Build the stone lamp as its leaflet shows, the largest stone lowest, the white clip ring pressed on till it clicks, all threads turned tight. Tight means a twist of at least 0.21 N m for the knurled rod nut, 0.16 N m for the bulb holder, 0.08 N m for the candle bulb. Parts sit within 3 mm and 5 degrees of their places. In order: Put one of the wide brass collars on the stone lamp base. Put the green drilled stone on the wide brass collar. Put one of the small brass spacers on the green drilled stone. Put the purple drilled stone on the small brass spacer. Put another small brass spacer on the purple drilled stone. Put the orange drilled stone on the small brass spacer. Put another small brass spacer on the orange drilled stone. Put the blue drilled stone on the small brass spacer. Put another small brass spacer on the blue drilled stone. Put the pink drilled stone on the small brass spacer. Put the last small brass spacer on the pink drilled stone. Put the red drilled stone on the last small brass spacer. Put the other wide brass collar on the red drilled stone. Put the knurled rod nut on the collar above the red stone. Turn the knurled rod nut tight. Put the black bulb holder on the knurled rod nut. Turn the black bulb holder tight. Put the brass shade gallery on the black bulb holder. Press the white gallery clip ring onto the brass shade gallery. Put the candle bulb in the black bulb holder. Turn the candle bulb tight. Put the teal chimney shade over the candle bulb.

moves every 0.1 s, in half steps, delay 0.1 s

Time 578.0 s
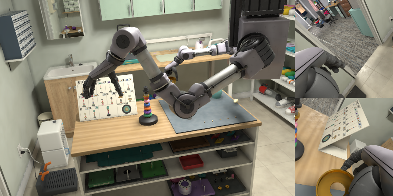C524 R527665702499600494402500521052t515499625i524588625m505544564r488541557l473539552e632610680 L450590473500600500598500480096t515512623i526395624m505394625r484394622l460398603e520606471

R425434420501500515500
R422440417493508519500
R419452417486516518500
R417468417477522513500
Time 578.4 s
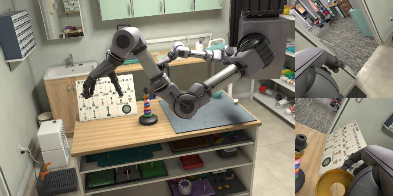C524 R511651685487599493403489524053t515499625i524588625m505545563r488542556l472540551e621624672 L450590473500600500598500480096t515512623i526395624m505394625r484394622l460398603e520606471

R411480414472528506500
R409494414468530497500
R419506421468528493500
R437516437473522490500
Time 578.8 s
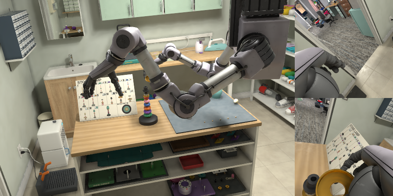C524 R492648667481595475411494544053t515499625i524588625m505545563r488542556l472540551e596641650 L450590473500600500598500480096t515512623i526395624m505394625r484394622l460398603e521606471

R460526457483514492500
R479530474494506496500
R489528485
hold
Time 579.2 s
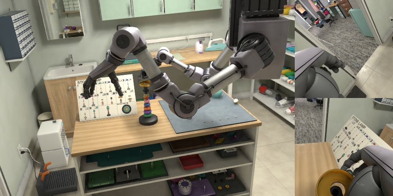C524 R485653658483593467415503552053t515499625i524588625m505545563r488542556l472540551e583643636 L450590473500600500598500480096t515512623i526395624m505394625r484394622l460398603e520606471

hold
hold
hold
R501502502
R502506504498500501500
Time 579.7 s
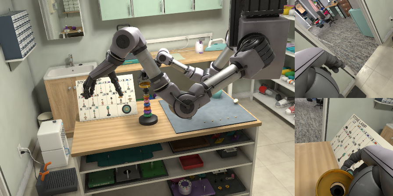C524 R484654657483593467415503552053t515499625i524588625m505545563r488542556l472540551e583644635 L450590473500600500598500480096t515512623i526395624m505394625r484394622l460398603e520606471

R502510504
R501512502
R499510498
R499508498
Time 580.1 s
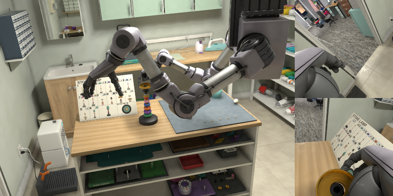C524 R484656658483593466415503552053t515499625i524588625m505545563r488542556l472540551e584644635 L450590473500600500598500480096t515512623i526395624m505394625r484394622l460398603e520606471

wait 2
R500500500
hold
R500502500
R500516500
